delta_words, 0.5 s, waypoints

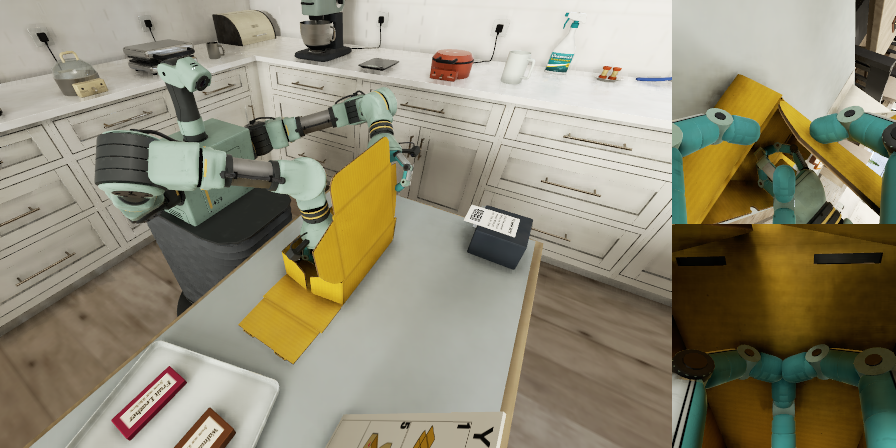R -14 542 489, 19 98 -5, -40 13 91, 0, tips 0 -8 131, 7 2 129, -6 3 131. L 126 425 618, 7 63 -77, 70 -58 -41, 41, tips 0 30 133, 25 -14 133, -24 -14 132. Base. Camera 555, 0 64 76, 100 1 0

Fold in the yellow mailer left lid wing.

R right 2 down 17 near 2 tipright 1t500502501i500501501m502499499 L left 29 down 3 near 27 tipnear 7 ccw 9 tipright 20 close 2t500498499i500500500m500500500 B500500500
